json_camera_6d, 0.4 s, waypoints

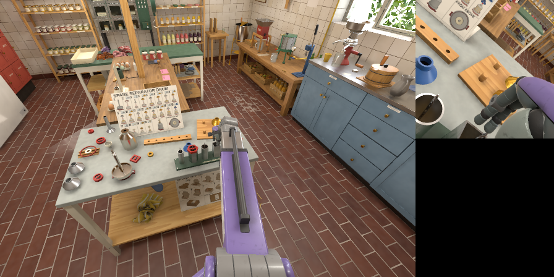R 50 15 1041, 0 74 67, -28 -64 71, 27, tips 15 26 122, 24 68 123, 6 68 123, -8 32 78, -18 32 70. Base. Camera 833, 0 -74 -67
{"arm": {"position": [0.050, 0.015, 1.041], "rotation": [-0.960, 0.190, -0.208, -0.282, -0.643, 0.712], "gripper": 0.027, "thumb": [0.015, 0.026, 0.122], "index": [0.024, 0.068, 0.123], "middle": [0.006, 0.068, 0.123], "ring": [-0.008, 0.032, 0.078], "little": [-0.018, 0.032, 0.070]}, "base": [0.000, 0.000, 0.000]}

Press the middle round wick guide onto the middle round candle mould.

{"arm": {"position": [0.023, 0.013, 1.029], "rotation": [-0.952, 0.205, -0.226, -0.305, -0.638, 0.707], "gripper": 0.038, "thumb": [0.015, 0.019, 0.122], "index": [0.024, 0.076, 0.123], "middle": [0.006, 0.076, 0.123], "ring": [-0.008, 0.031, 0.077], "little": [-0.018, 0.032, 0.070]}, "base": [0.000, 0.000, 0.000]}
